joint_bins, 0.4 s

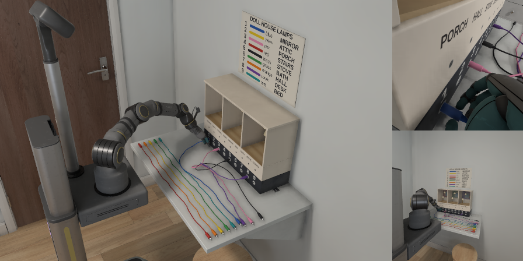R joints -47 77 -35 47 -4 56 141, 624 224 25, 48 18 -86, 4 -98 -18, 9, tips 15 25 90, 15 55 91, 5 36 60. Torso joints 558. Base. Camera -234 -1272 1189, 40 74 -54, 88 -47 0

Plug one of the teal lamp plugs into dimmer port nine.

123 120 127 140 127 124 127 28 128 128 129 128 127 128 128 128 128 128 128 128 128
